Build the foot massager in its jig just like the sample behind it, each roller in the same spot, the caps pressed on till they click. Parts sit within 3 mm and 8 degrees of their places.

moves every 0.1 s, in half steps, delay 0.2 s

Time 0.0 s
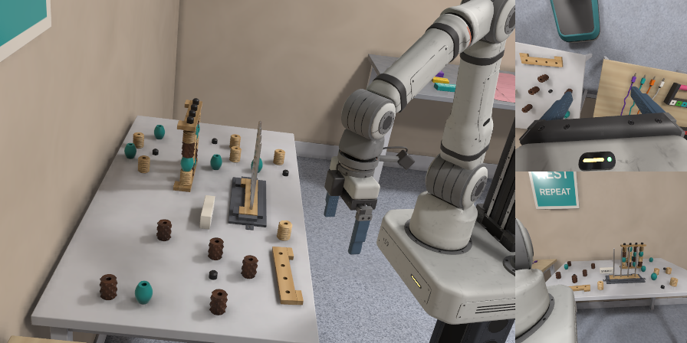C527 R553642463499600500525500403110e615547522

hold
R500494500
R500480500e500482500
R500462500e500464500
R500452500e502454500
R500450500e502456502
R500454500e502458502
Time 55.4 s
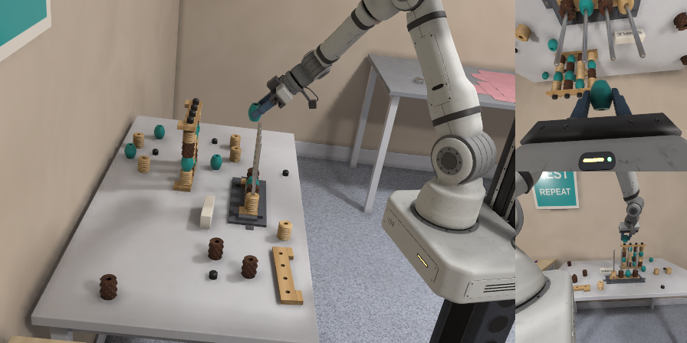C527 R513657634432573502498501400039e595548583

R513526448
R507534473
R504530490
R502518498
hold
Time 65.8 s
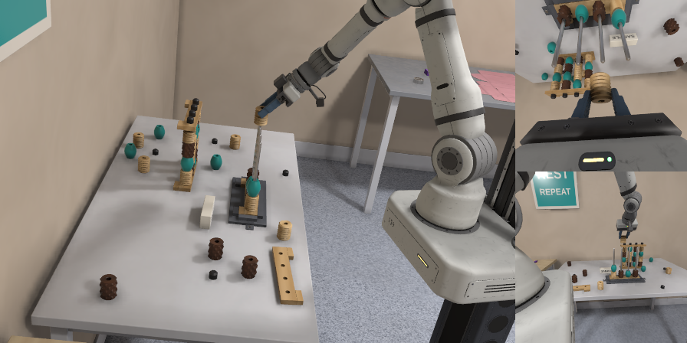C527 R518655631433574501499501400037e599545580

R500512500
hold
hold
R500498500
R500502500
R502512500
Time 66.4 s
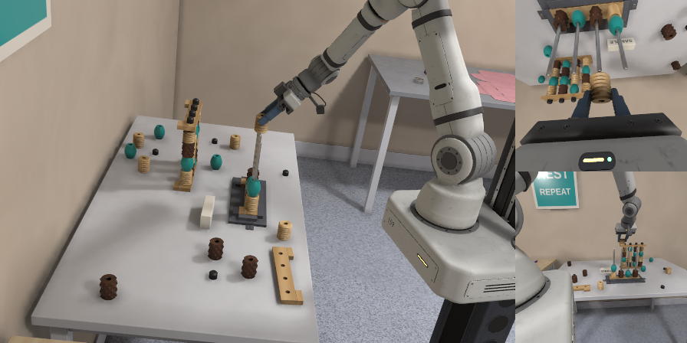C527 R518659630433574500500500400037e597546582

R502520500502500500500
R500522500
R500528500
R500542500
R500562500
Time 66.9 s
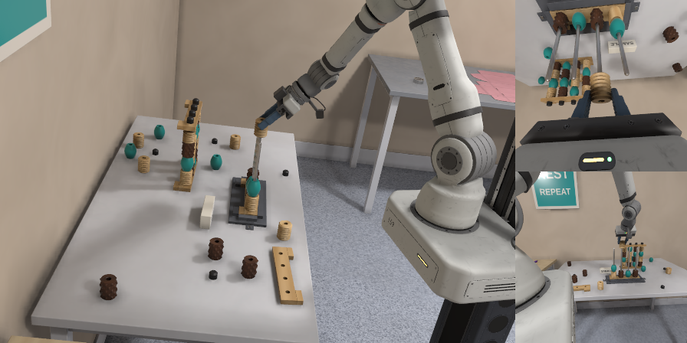C527 R518663630433574501500501400037e596548583

R500582500
R500594500
R500596500
R500586500
R500572500
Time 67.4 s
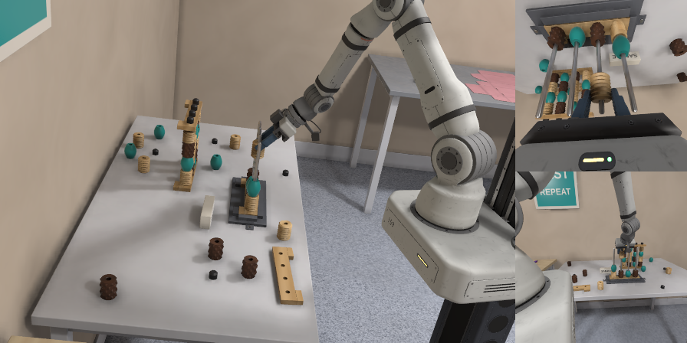C527 R518683630433574501500501400037e588557592

R500554500
R502538500
R502522498
R500510500
R500502500
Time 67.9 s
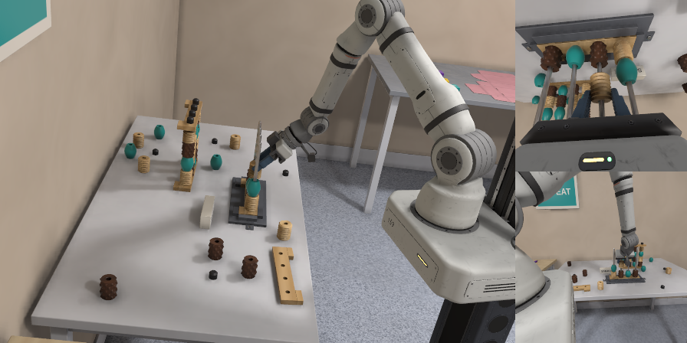C527 R518698630433574501500501400037e581569600

hold
hold
hold
R500500500500500500520
hold
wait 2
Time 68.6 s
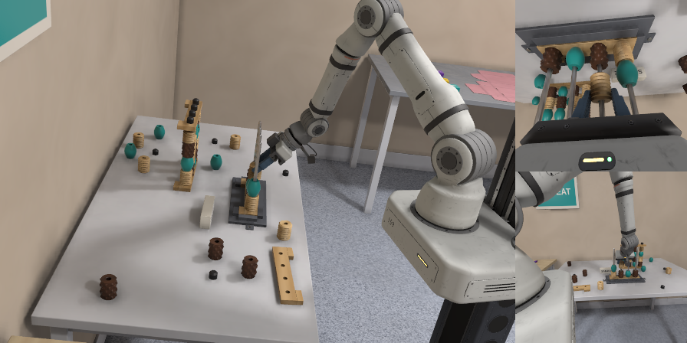C527 R518699630433574501500501400037e581570601

hold
hold
R502498498
R516492499
R535482498
R558468492
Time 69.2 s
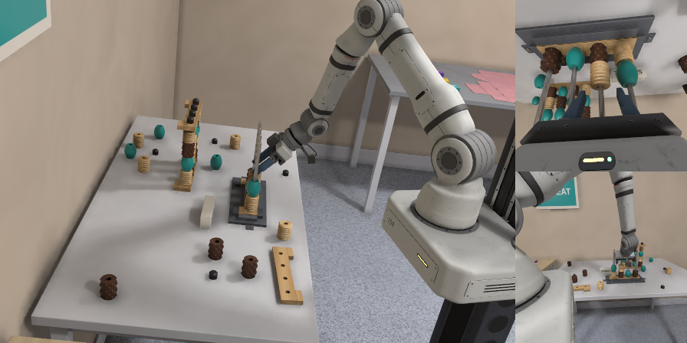C527 R518699630433574501500501400057e581570601

R573456480500498500500
R567448453498494498500
R549446427499490496500
R525450407499488496500
R504458395499486496500
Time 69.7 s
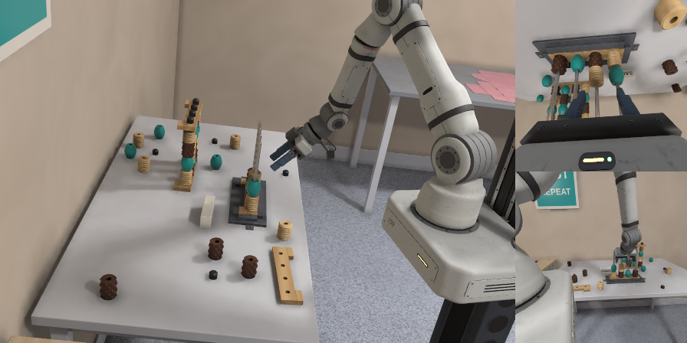C527 R533690625433574499502501400057e591560598

R482468393499484496500
R463478396497482495500
R444490403496482497500
R433500409496482497500
R423510417498484498500
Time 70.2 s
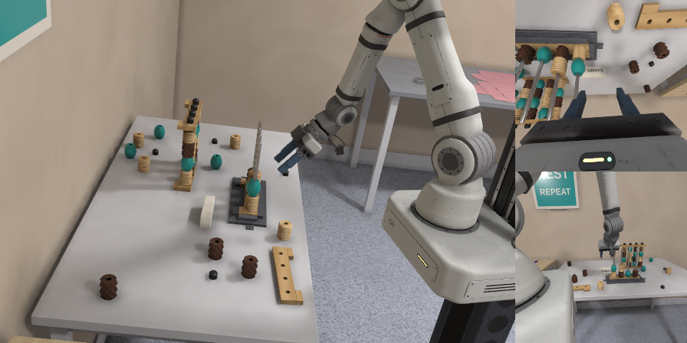C527 R533681601436577492513500401057e592548581

R418516423498484498500
R416520426498484498500
R415520430498486500500
R415522430498486500500
R415522428498486500500
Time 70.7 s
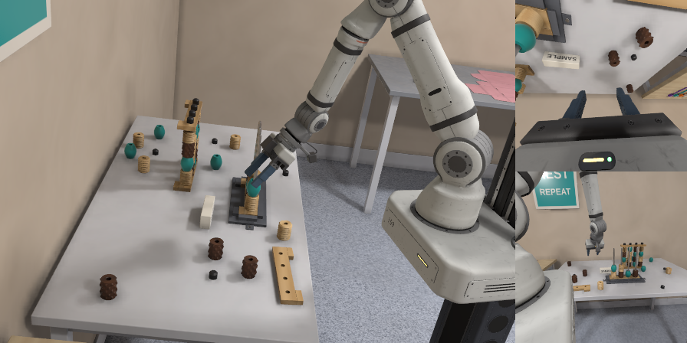C527 R512683577441578480529497404057e578552570

R415524428498488502500
R417524429500488502500
R419524429500488502500
R417524429500486502500
R417526429500488502500
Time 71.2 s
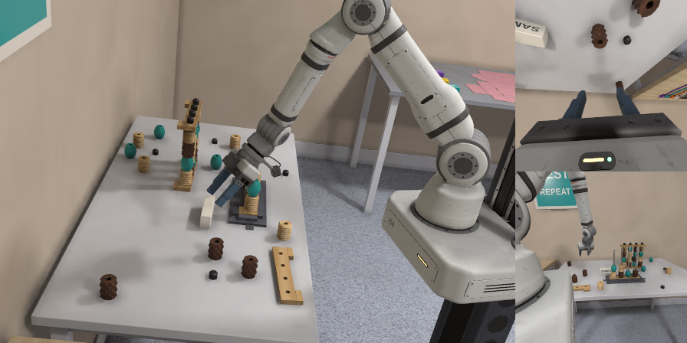C527 R489689558444578472540496408057e563561561

R417526429500488502500
R419526427500488502500
R419526427499488504500
R419526427499488504500
R421526427499490504500
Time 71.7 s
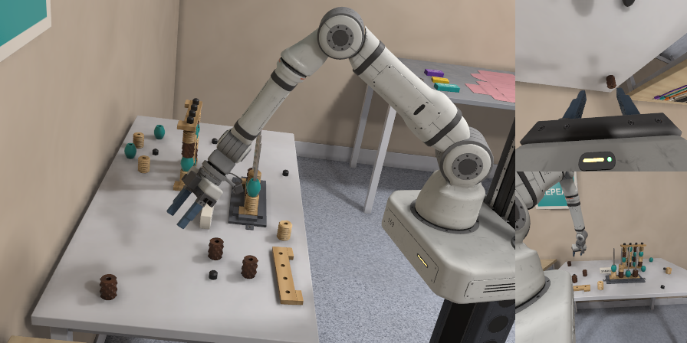C527 R467696539447577466550497414057e550574551

R421526427499490504500
R425526428501490506500
R434524436501490506500
R447520446499492504500
R460514462499496504500
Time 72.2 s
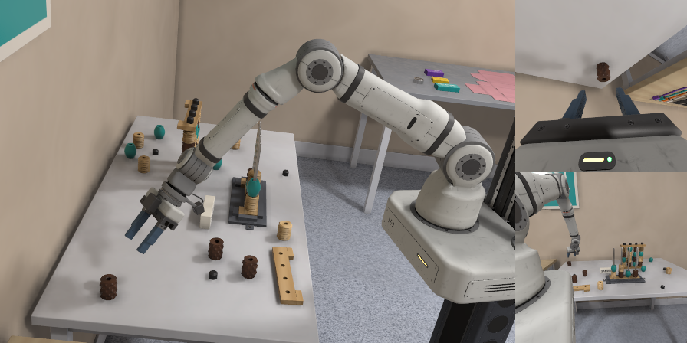C527 R447704519448576461559499419057e540590541

R472508475499498504500
R486504487500498502500
hold
R500500500
hold
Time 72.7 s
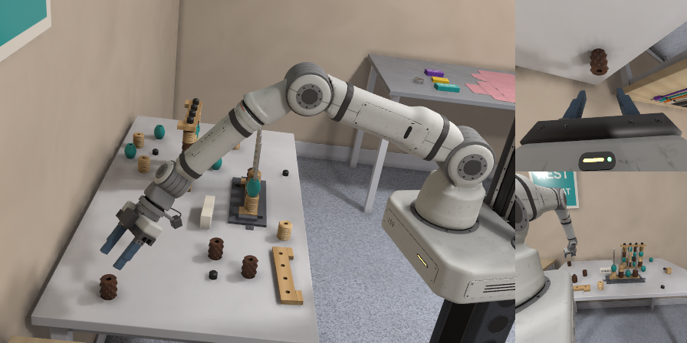C527 R437707510448574458563500422057e536601536

R500502500
R500512500
R498524500
R496542497
R494554497
R494556497
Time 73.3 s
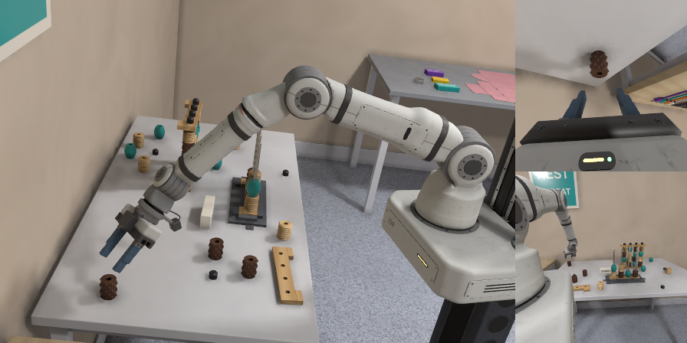C527 R437710510448574458563500422057e536603536

R496548497
R498536498
R498524500
R498512500
hold
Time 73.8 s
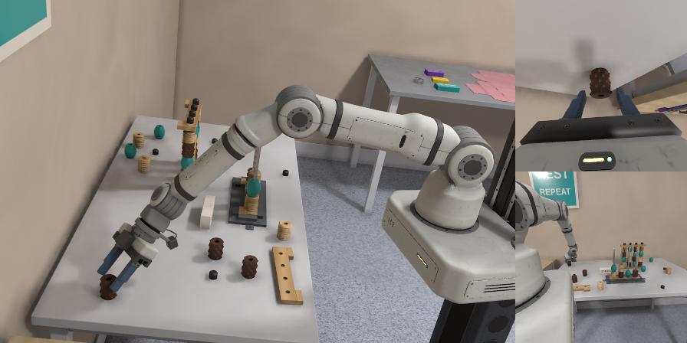C527 R436723509448574458563500422057e533615536

hold
hold
R500500500500500502460
R500500500500500502460
R502500500500500500460
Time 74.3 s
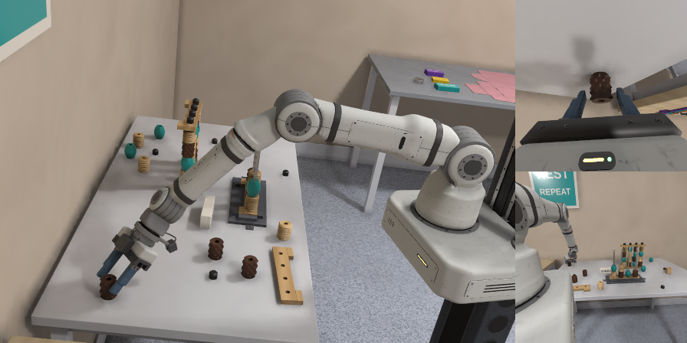C527 R435724509448574458563500422057e533616536

R500498500500500500460
R500498500500500500461
hold
R500488500
R500470500
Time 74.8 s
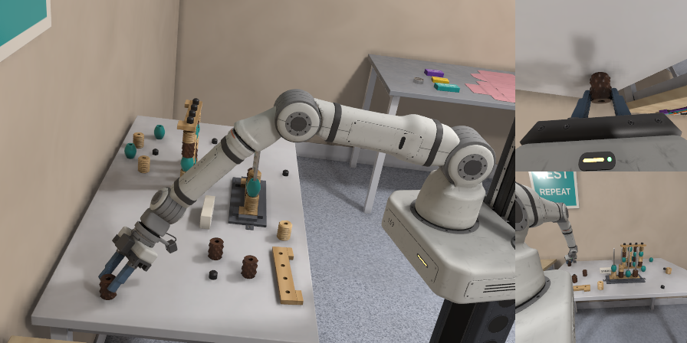C527 R435724509447574458563500422037e533616536

R502442502
R503416505
R511402516500504498500
R524402537500506498500
R537412557501508496500
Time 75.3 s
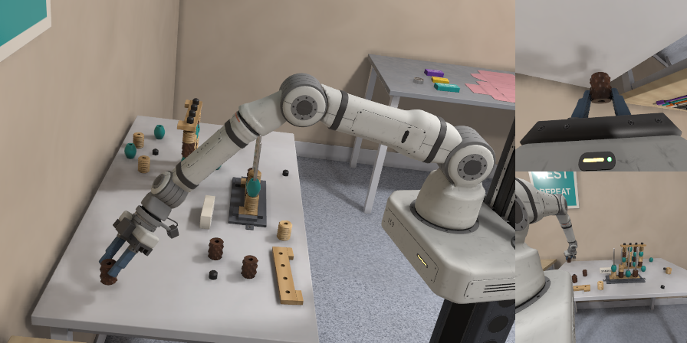C527 R436711509447574458562501422037e535607536

R548426573501512496500
R555436581501514496500
R558442583501514496500
R558444585501514496500
R560448586501514496500
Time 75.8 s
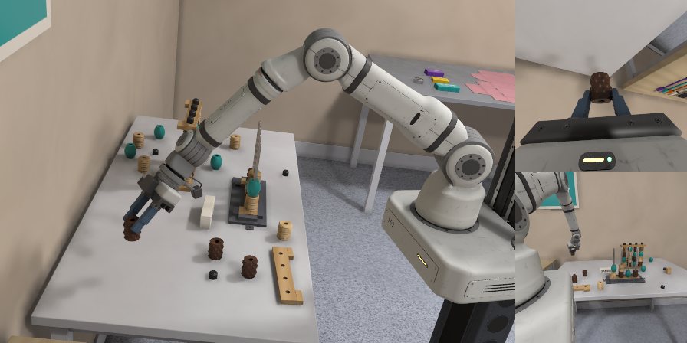C527 R447690526445575464554499416037e544583543

R562450586501514496500
R564452586500514498500
R564454586500516498500
R564454586500516498500
R564456586500516498500
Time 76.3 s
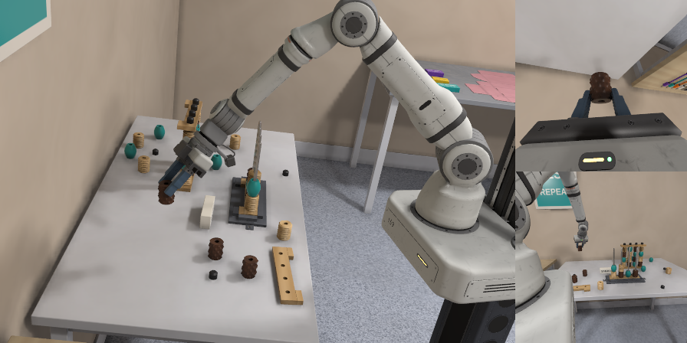C527 R461678546443577471544499410037e557565552

R566456587500514500500
R566458585500514500500
R566458585500516500500
R568458585502516500500
R568458585502516500500
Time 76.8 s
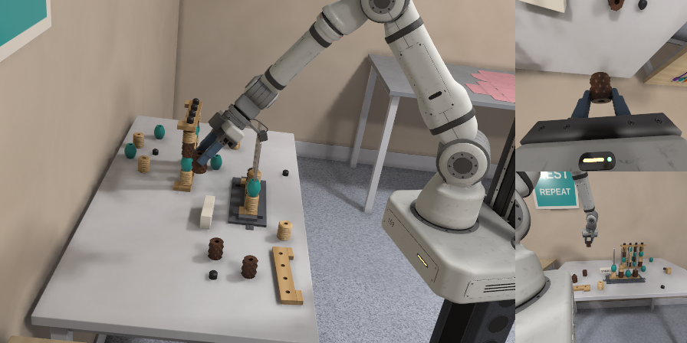C527 R480665571439577480530498405037e573552560

R570462585502516502500
R570464585500516502500
R570466585500518502500
R572468586502518502500
R573476584502516502500
